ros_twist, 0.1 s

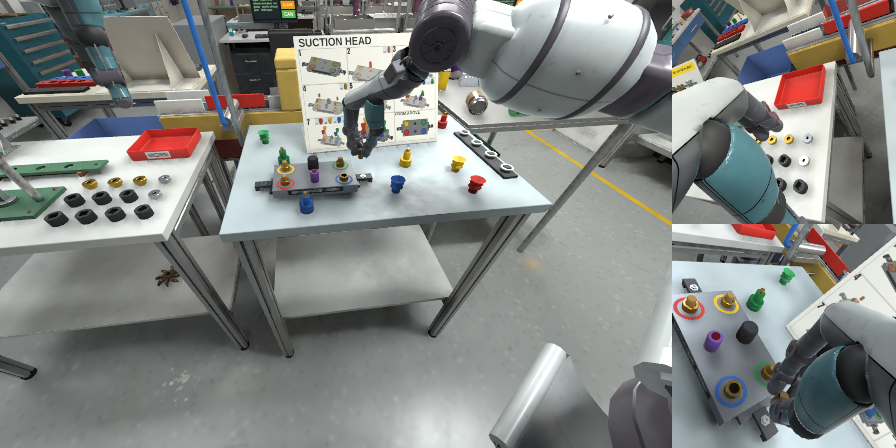R 614 -423 100, 0 -1 -100, 100 7 0, 2, tips 21 45 153, 34 68 155, 9 68 154. L 768 -45 265, 0 0 -100, -100 0 0, 119, tips 22 14 152, 30 -130 154, 6 -130 154. Base. Camera 241 -50 375, 55 -44 -71, -62 -78 0

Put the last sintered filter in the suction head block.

right_twist: {linear: {x: 0.015, y: 0.121, z: -0.057}, angular: {x: -0.01, y: -0.06, z: 0.26}}
right_gripper: {position: 0.000}
right_thumb: {thumb_x: 0.000, thumb_y: 0.000, thumb_z: 0.000}
right_index: {index_x: 0.000, index_y: 0.000, index_z: 0.000}
right_middle: {middle_x: 0.000, middle_y: 0.000, middle_z: 0.000}
left_twist: {linear: {x: 0.000, y: 0.000, z: 0.000}, angular: {x: 0.00, y: 0.00, z: 0.00}}
left_gripper: {position: 0.119}
left_thumb: {thumb_x: 0.000, thumb_y: 0.000, thumb_z: 0.000}
left_index: {index_x: 0.000, index_y: 0.000, index_z: 0.000}
left_middle: {middle_x: 0.000, middle_y: 0.000, middle_z: 0.000}
cmd_vel: {linear: {x: 0.000, y: 0.000}, angular: {z: 0.00}}
